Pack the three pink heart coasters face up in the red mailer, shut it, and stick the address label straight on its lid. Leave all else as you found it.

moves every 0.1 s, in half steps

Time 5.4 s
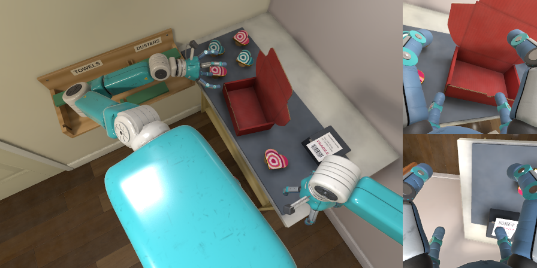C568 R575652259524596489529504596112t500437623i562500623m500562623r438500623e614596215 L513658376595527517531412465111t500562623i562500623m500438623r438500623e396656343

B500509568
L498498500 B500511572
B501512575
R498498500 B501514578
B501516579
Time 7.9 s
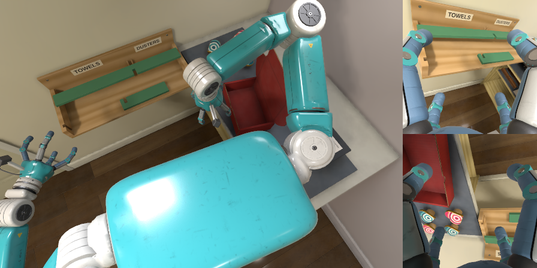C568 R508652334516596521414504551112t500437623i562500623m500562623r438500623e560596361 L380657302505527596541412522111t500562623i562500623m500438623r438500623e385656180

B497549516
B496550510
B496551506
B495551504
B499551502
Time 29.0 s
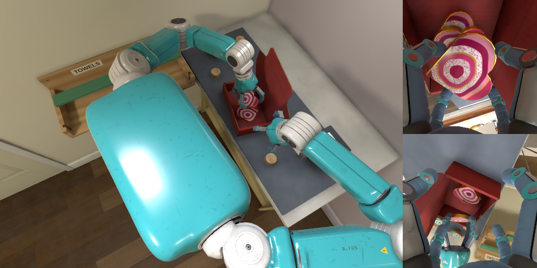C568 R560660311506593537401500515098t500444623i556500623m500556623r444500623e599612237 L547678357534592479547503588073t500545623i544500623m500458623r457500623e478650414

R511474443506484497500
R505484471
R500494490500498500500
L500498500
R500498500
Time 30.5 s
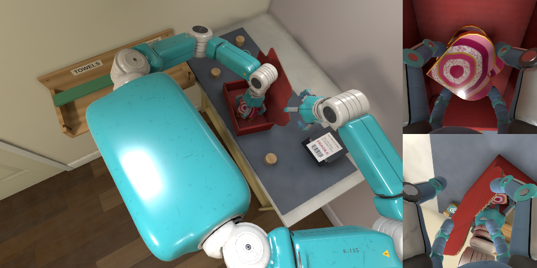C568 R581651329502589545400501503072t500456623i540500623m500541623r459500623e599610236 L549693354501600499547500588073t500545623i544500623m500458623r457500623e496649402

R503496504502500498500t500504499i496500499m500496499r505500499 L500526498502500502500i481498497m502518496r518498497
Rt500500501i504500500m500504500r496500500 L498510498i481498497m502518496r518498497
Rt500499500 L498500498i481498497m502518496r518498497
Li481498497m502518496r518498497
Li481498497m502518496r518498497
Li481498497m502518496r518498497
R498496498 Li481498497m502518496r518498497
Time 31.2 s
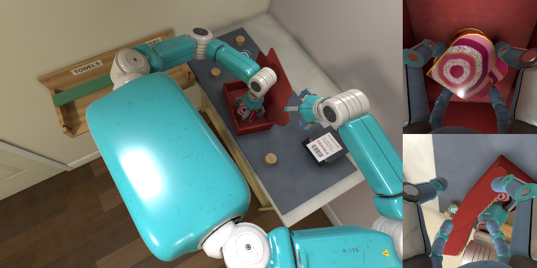C568 R581651329503589545400502503072t500457623i542500623m500542623r457500623e599610236 L549697354500600500547500588073t500545623i544500623m500459623r457500623e496651401

Li481498497m502518496r518498497
R496496499 Li481498497m502518496r518498497
Li481498497m502518496r517498497
Li481498497m502518496r517498497
Li481498497m502518496r517498497
Li482498497m502517496r517498497
Lt500495499i491499499m501508499r508499499
L500496500t500501500i500500501m500500501r499500500
Lt500502500i502500500m500499500r498500500
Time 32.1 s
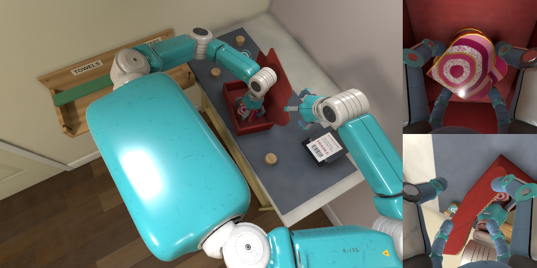C568 R581651329503589545400502503072t500457623i542500623m500542623r457500623e599610236 L550697354500600500547500588076t500546623i546500623m500457624r455500623e496651402

L498494498t500503500i503500500m500498500r497500500
L498480498497500496500t500503500i503500500m500497500r497500500
L498458500495500493500t500505500i505500500m500491500r494500500
L498432502491500485500t500503500m500493500
L497412505488500480500t500502500
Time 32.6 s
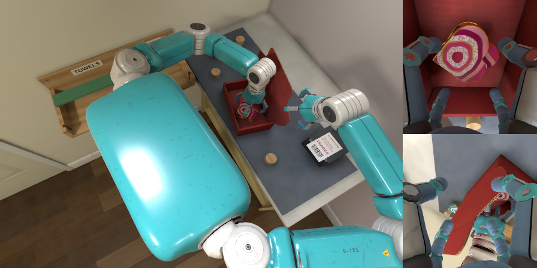C568 R581651329503589545400502503072t500457623i542500623m500542623r457500623e599610236 L550686354508600495547501588088t500551623i551500623m500450624r449500623e495648404

L491414526486506482500
L483432560489516486500
L477450584490522490500
L477460592490524492500
L477464594492524491500
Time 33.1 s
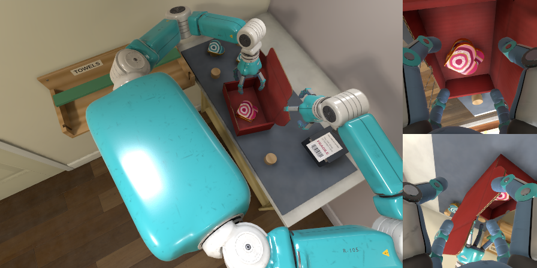C568 R581651329503589545400502503072t500457623i542500623m500542623r457500623e599610236 L545671373518597483561503579089t500551623i552500623m500449623r449500623e479641417

L477464592492524491500
L475464592492524491500
L475464594492524491500
L481464593492526491500
L491460591492528489500
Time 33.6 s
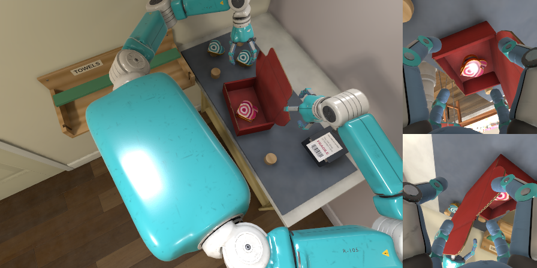C568 R581651329503589545400502503072t500457623i542500623m500542623r457500623e599610236 L540661399521594472578502562089t500551623i552500623m500449623r449500623e463636423

L519456568492526489500
L555454534492524489500
L581460497494520491500
L590468473497514494500
L579476465497508496500
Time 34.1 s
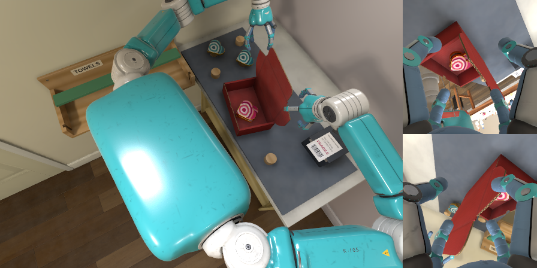C568 R581651329503589545400502503072t500457623i542500623m500542623r457500623e599610236 L558651402521590462588499547089t500552623i552500623m500449623r449500623e478630419

L559482470499504496500
L535488481499502496500
L515492491
hold
hold
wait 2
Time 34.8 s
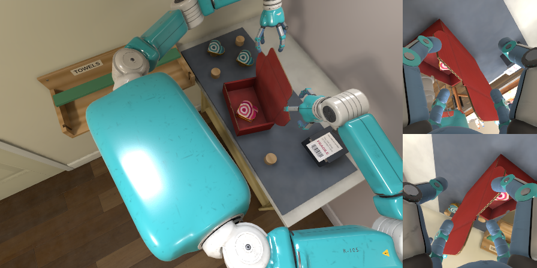C568 R581651329503589545400502503072t500457623i542500623m500542623r457500623e599610236 L565650399522589461589498546089t500552623i552500623m500449623r449500623e486628415

R494512520499512506500 L502512479497488505500t500494500i495500500m500504500r505500500
R489526539500524512500 L505526462494476511500
R493526536501530516500 L506526468492470514500t500495500m500504500r505500500
R497516519501534518500 L505514483492466514500i495500500m500504500r505500500
R496508501501534518500 L498508492492466514500t500497500i495500500m500505500r505500500
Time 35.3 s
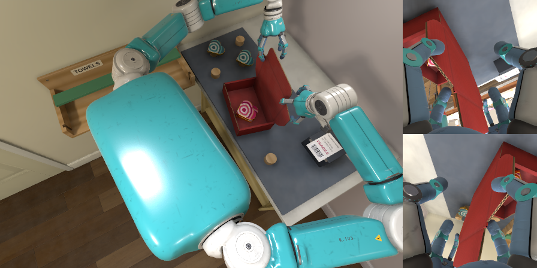C568 R580656336503589545402493521072t500457623i542500623m500542623r457500623e599614243 L567655393522589461579507561080t500546623i547500623m500453623r453500623e487631414

R492506491501534516500 L492506500491466516500t500498500i496500500m500503500e496510501
R492506491503534516500 L489506504491466516500t500493499i490500499m500509499r509500499e492514502
R495506493503534518500m500499501 L489506504490466514500t500489498i483500497m500516497r516500497
R493508493505534517500 L488508502488466512500t500500501i499500500m500501500r499500500
R491510494509532517500 L489510504483466509500t500504501
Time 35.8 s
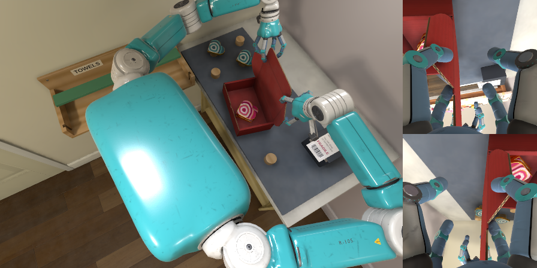C568 R578658334503589546418475552074t500457623i542500623m500544623r457500623e599616241 L564657394523589460551524583063t500537622i535500622m500460623r466500622e484634415

R489512494513532516500m500498500 L489510504481468508500i509500502m500497501
R491512494516532517500i502500501 L488512502479470508500i509500501m500499500
R491512494516532517500 L485512499478470510500i508500500
R489512496516532519500 L487512496478468510500i507500500
R486512503516532519500m500496500 L488510492478470510500
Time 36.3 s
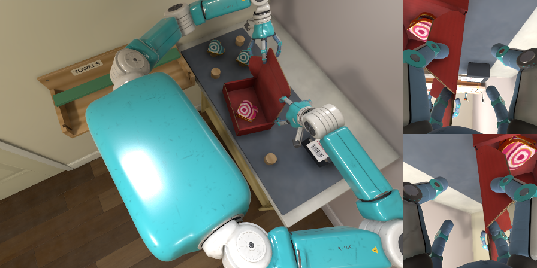C568 R576660332503583556439457567075t500457623i541500623m500545623r457500623e600622235 L562660394528583451526543587072t500542623i541500623m500456623r458500623e478639417

R484512511516530519500i503500500 L491510483478472510500i506500500
R484510525511522516500i504500500m500496501 L496508470484478511500
R486508533504514509500m500498501 L501504463493486507500m500501500
R500500508497498496500 L502498491504504497500
R512490477491480485500i504500500m500501500 L501490526512520490500
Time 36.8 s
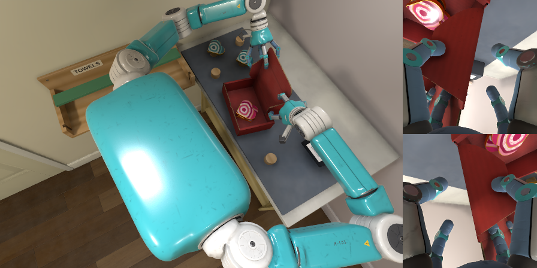C568 R573663336504578562457445572070t500457623i543500623m500540624r457500623e600627238 L561662389531579446508554584072t500542623i547500623m500457623r458500623e476642417

R517482472488472480500m500502500 L502480532518526486500
R513474481488474480500 L504474522520528488500i498500500
R506462487489482486500i500500501 L499462515517520493500i497500500
R502456479i498500500 L493454518i496500500
R509468453503504504500 L488466543496494503500i496500500
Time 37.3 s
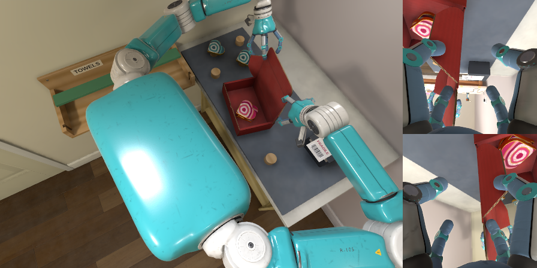C568 R576656330504583555438459567072t500457623i545500624m500542623r457500623e600618234 L561655396528583452528541587072t500542623i546500623m500457623r458500623e479635418

R520486435510516510500 L490486565487482507500
R534504455514524518500i499500500e496508423 L510504551479476508500
R539512489514528522500i499500500e496520458 L529512525478474510500
R529524515508526523500e500528492 L533524500483474516500
R515530524505522524500 L523530483487476519500
